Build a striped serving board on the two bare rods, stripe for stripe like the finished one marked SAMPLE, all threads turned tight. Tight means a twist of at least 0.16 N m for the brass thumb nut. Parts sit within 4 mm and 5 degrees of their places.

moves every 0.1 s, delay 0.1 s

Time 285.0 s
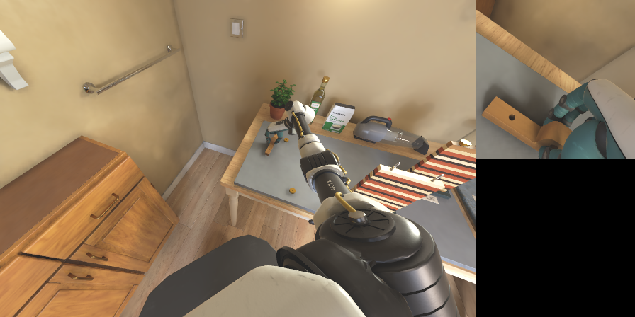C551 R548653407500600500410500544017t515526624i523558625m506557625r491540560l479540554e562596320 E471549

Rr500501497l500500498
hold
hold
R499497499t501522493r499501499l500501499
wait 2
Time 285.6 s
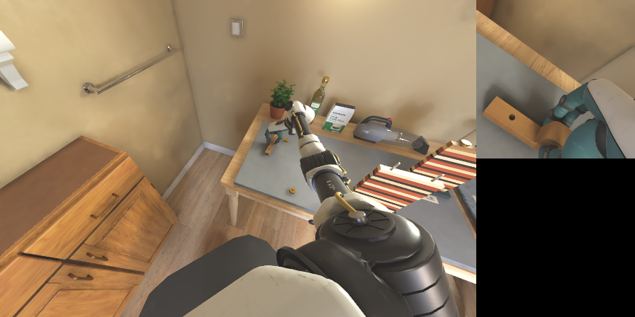C551 R548653407500600500410500544017t515526624i523558625m505557625r490541557l479541552e562596321 E471549

Rr500501499l500501499
hold
hold
R500486498
R500474498500502500500
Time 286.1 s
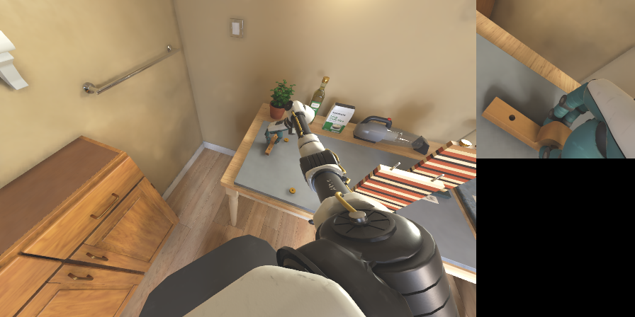C551 R548652407500600500410500544017t515526624i523558625m505557625r490542556l478542551e562596320 E471549

R503457496501508500500
R504447493500514500500
R506439489500522500500
R507437487500529501500
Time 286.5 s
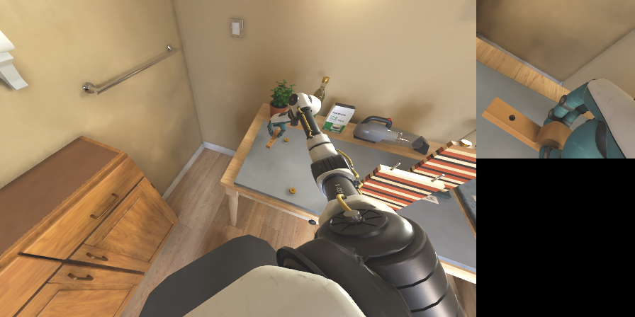C551 R550634406501600500419501558017t515526624i523558625m505557625r490542556l478542551e574596315 E471549

R508435485500534501500
R507434485500535501500
R507432486500535501500
R507432486500535501500
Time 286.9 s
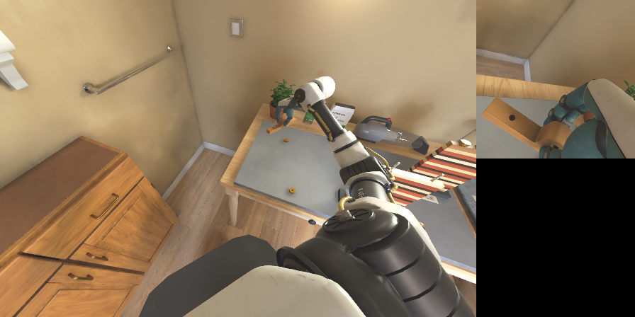C551 R553609401500600501452500588017t515526624i523558625m505557625r490542556l478542551e590587308 E471549

R508432487500534500500t500521493r500501500
R508435487500533500500
R506445489499527500500
R504459492499520501500
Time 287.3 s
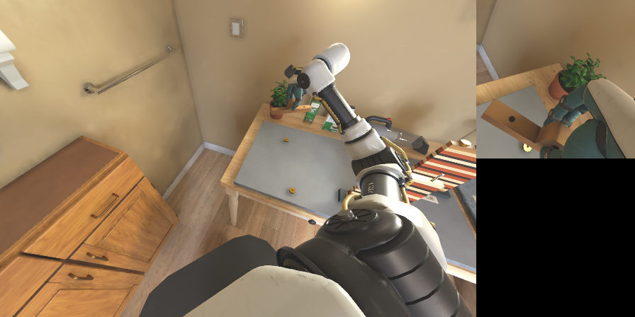C550 R556585396500600501493499600017t513526624i523557625m505557625r490543556l478542551e589582312 E471549

R501477495499511500500
hold
R499497498
R500498499
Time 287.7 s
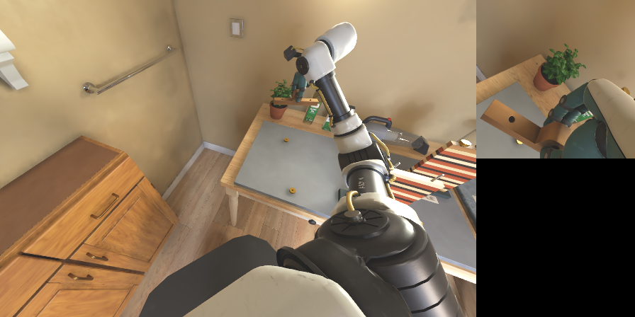C551 R557580395500600500503500600017t513526624i523557625m505557625r490543556l478542551e584583316 E471549

hold
B499500499
Rt502522494 B492498491
B480496479
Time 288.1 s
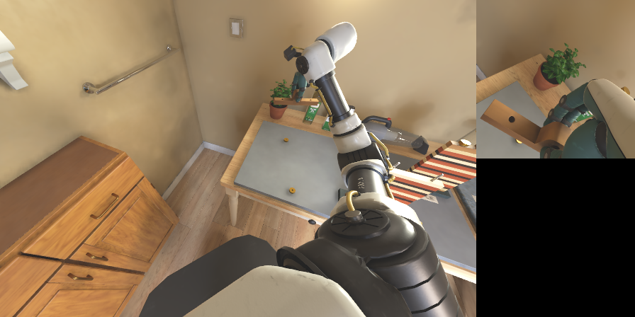C551 R557580395501600500503500600017t513526624i523557625m505557625r490543556l478542551e585583315 E471549

B467493466
B456491455
B448490447
B443490442
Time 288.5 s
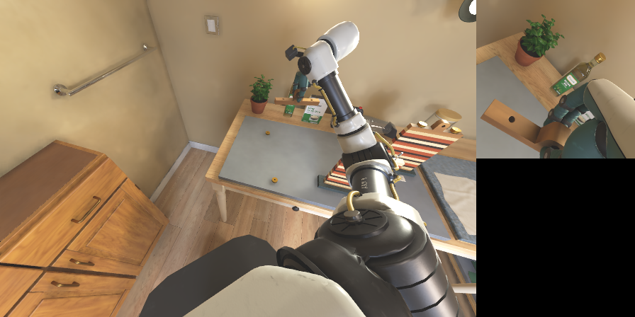C551 R558579394501600500503500600017t513526624i523557625m505557625r490543556l478542551e586582314 E471549

B442490441
B446491443
R496499500500500500500 B451491448
R496499501 B459492457
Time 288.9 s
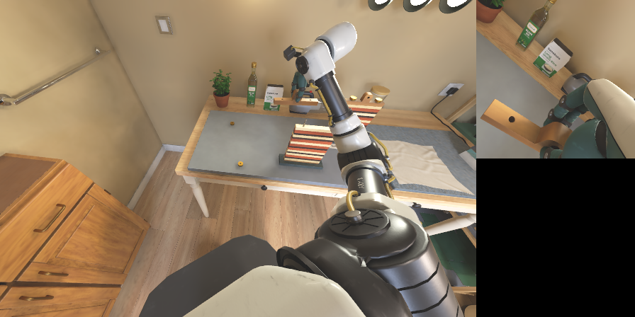C550 R556579395500600500503500600017t513526624i523557625m505557625r490543556l478542551e583584317 E471549

B470494469
B482497482
hold
hold
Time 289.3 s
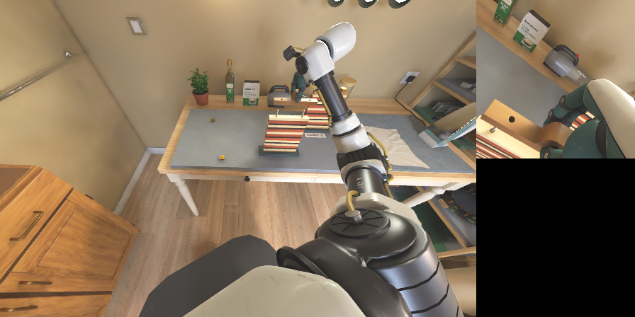C550 R556579396500600501503499600017t513526624i523557625m505557625r490543556l478542551e581584318 E471549

hold
hold
hold
hold
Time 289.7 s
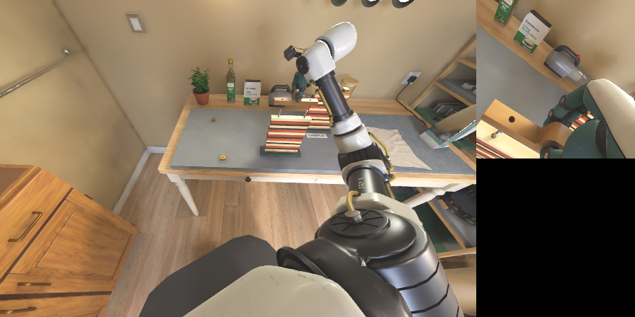C551 R557580395500600500503500600017t513526624i523557625m505557625r490543556l478542551e584583315 E471549

hold
hold
hold
hold
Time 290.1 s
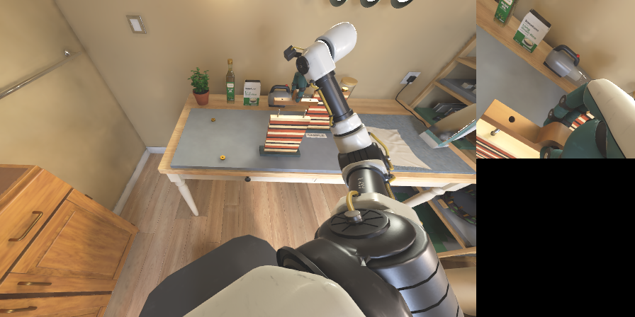C551 R557580395500600500503500600017t513526624i523557625m505557625r490543556l478542551e584583316 E471549

hold
R499505498
R499511497500501500500
R499514497t503522494
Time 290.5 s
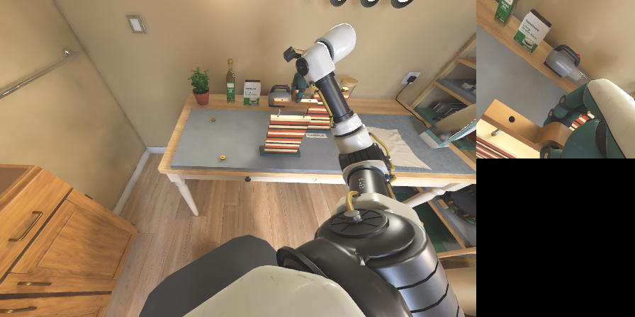C551 R557582395500600500503500600017t513526624i523557625m505557625r490543556l478542551e586584314 E471549

R499510498
R499508499
R499506499
R499506499
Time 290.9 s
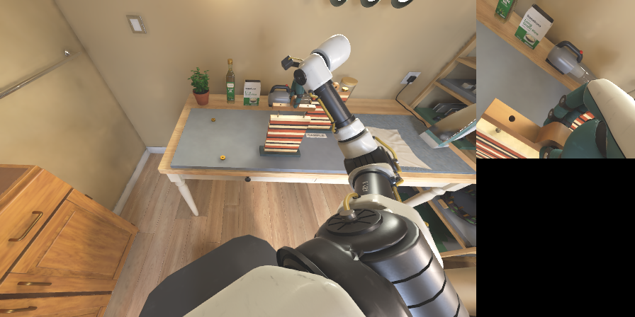C551 R557587395500600500504500600017t514526624i523557625m505557625r490543556l478542551e588584312 E471549

R499504499
R499503499
hold
R499498499
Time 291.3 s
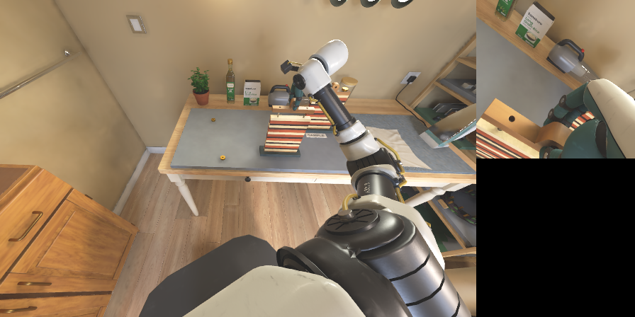C551 R557588395500600500504500600017t514526624i523557625m505557625r490543556l478542551e589584311 E471549

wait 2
R500498501499500500500
R500500502497499500500
R499510501
R499519500
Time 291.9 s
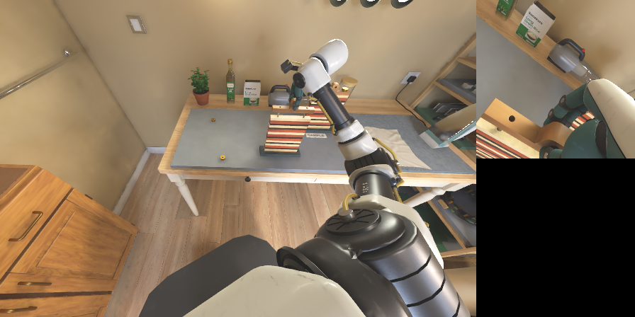C551 R557589395500600498503502600017t514526624i523557625m505557625r490543556l478542551e587585312 E471549

R500517498502501499500
R500511496503500500500t502517496i499493498m500492497
R499508497502500500500t500506499i500498499m500498499
Rt500499500i500501500m500501500
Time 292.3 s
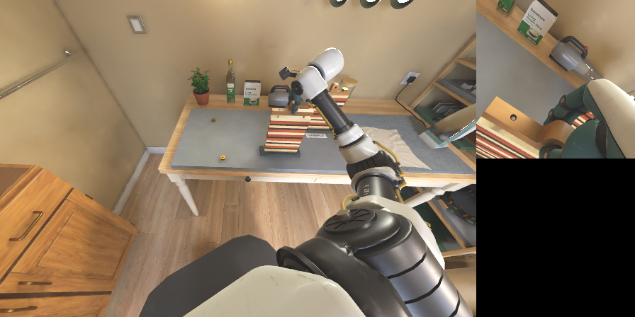C550 R557594395501600501503499600017t514525624i523557625m506557625r490543556l478542551e593584309 E471549

Rt500497500i500503500m500503500
Rt500495499i500505500m500505500
Rt500494499i500512500m500513500r500498503l501498502
Rt501498500i500510500m500510500r500497504l500499503
